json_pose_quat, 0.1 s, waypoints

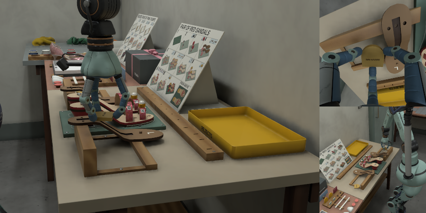R 324 -233 105, 1 0 -100, 75 66 0, 49, tips 0 -33 146, 29 16 146, -28 16 147. Base. Camera 191 -1159 377, 27 92 -27, 96 -28 1
{"arm": {"position": [0.324, -0.233, 0.105], "rotation": [0.004, 0.410, 0.912, 0.000], "gripper": 0.049, "thumb": [0.000, -0.033, 0.146], "index": [0.029, 0.016, 0.146], "middle": [-0.028, 0.016, 0.147]}, "base": [0.000, 0.000, 0.000]}

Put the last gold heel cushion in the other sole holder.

{"arm": {"position": [0.330, -0.287, 0.105], "rotation": [0.005, 0.453, 0.891, -0.006], "gripper": 0.035, "thumb": [0.000, -0.031, 0.146], "index": [0.026, 0.015, 0.146], "middle": [-0.024, 0.014, 0.146]}, "base": [-0.001, 0.000, 0.000]}
